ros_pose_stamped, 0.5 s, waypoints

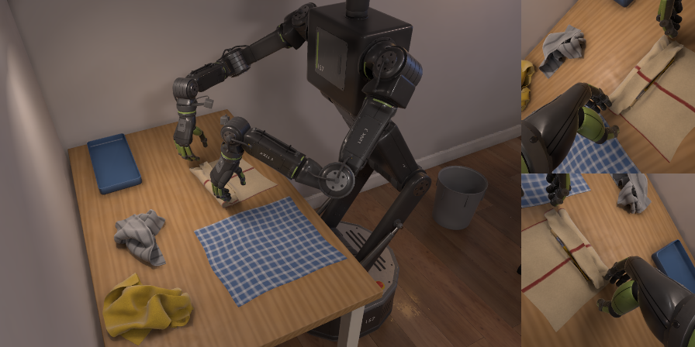R 477 -195 853, -42 -11 -90, 78 47 -42, 41, tips 15 19 124, 21 75 126, 4 75 125, -13 75 122, -28 77 109. L 446 41 853, -44 -5 -90, -89 16 43, 41, tips 15 -19 124, 21 -75 125, 4 -75 125, -12 -75 122, -28 -77 109. Base. Camera 772 1011 1672, -31 -73 -60, -91 42 -4
right_pose: {position: {x: 0.4766, y: -0.1950, z: 0.8527}, orientation: {x: -0.489, y: -0.843, z: 0.156, w: 0.159}}
right_gripper: {position: 0.0407}
right_thumb: {thumb_x: 0.0151, thumb_y: 0.0190, thumb_z: 0.1241}
right_index: {index_x: 0.0209, index_y: 0.0747, index_z: 0.1256}
right_middle: {middle_x: 0.0038, middle_y: 0.0747, middle_z: 0.1251}
right_ring: {ring_x: -0.0127, ring_y: 0.0748, ring_z: 0.1215}
right_little: {little_x: -0.0276, little_y: 0.0766, little_z: 0.1093}
left_pose: {position: {x: 0.4458, y: 0.0410, z: 0.8530}, orientation: {x: 0.637, y: -0.737, z: -0.128, w: 0.189}}
left_gripper: {position: 0.0410}
left_thumb: {thumb_x: 0.0150, thumb_y: -0.0188, thumb_z: 0.1241}
left_index: {index_x: 0.0210, index_y: -0.0747, index_z: 0.1253}
left_middle: {middle_x: 0.0040, middle_y: -0.0750, middle_z: 0.1254}
left_ring: {ring_x: -0.0124, ring_y: -0.0745, ring_z: 0.1218}
left_little: {little_x: -0.0279, little_y: -0.0768, little_z: 0.1088}
base: {forward: 0.0000, left: 0.0000, turn_left: 0.000}

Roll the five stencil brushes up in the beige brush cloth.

right_pose: {position: {x: 0.4904, y: -0.1941, z: 0.8472}, orientation: {x: -0.506, y: -0.810, z: 0.204, w: 0.215}}
right_thumb: {thumb_x: 0.0152, thumb_y: 0.0191, thumb_z: 0.1241}
right_little: {little_x: -0.0275, little_y: 0.0768, little_z: 0.1093}
left_pose: {position: {x: 0.4605, y: 0.0410, z: 0.8480}, orientation: {x: 0.655, y: -0.692, z: -0.162, w: 0.257}}
left_gripper: {position: 0.0409}
left_thumb: {thumb_x: 0.0149, thumb_y: -0.0189, thumb_z: 0.1241}
left_index: {index_x: 0.0209, index_y: -0.0749, index_z: 0.1251}
left_middle: {middle_x: 0.0040, middle_y: -0.0753, middle_z: 0.1251}
left_ring: {ring_x: -0.0124, ring_y: -0.0744, ring_z: 0.1217}
left_little: {little_x: -0.0278, little_y: -0.0768, little_z: 0.1087}
base: {forward: -0.0001, left: 0.0000, turn_left: 0.000}
